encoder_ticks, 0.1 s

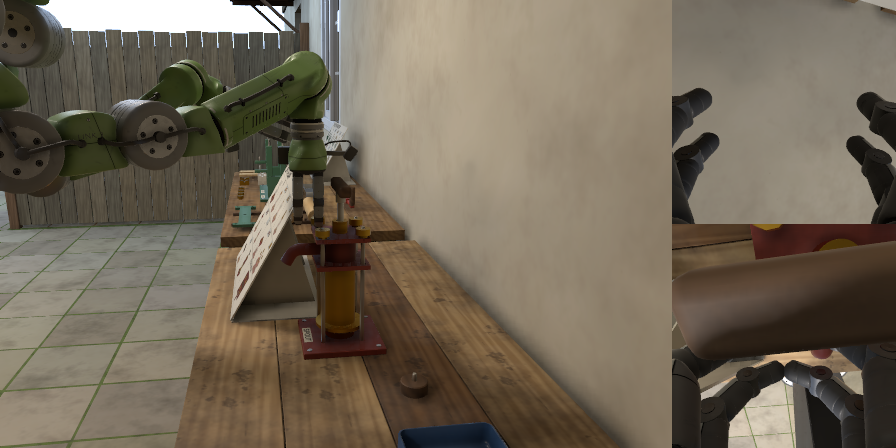R joints -25 18 63 31 123 144 -109, 555 22 230, 0 0 -100, -23 -97 0, 23, tips 18 -20 146, 18 20 146, -18 7 143, -18 -7 143. L joints -6 -45 79 93 3 -75 -53, 576 217 369, 89 18 -41, -20 98 0, 102, tips 19 59 146, 18 -59 147, -18 -59 147, -18 58 147. Torso joints 792. Base. Camera 323 -951 482, 27 93 -25, 96 -28 0
1766,2249,2764,2396,3446,3689,807,23,18,-20,146,18,20,146,-18,7,143,-18,-7,143,1979,1538,2943,3106,2078,1200,1442,102,19,59,146,18,-59,147,-18,-59,147,-18,58,147,792,0,0,2048

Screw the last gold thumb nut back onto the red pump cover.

1767,2242,2773,2392,3448,3687,785,25,18,-20,146,18,21,146,-18,7,143,-18,-9,143,1979,1539,2943,3106,2078,1200,1443,103,19,59,146,18,-59,147,-18,-59,147,-18,59,147,792,0,0,2048
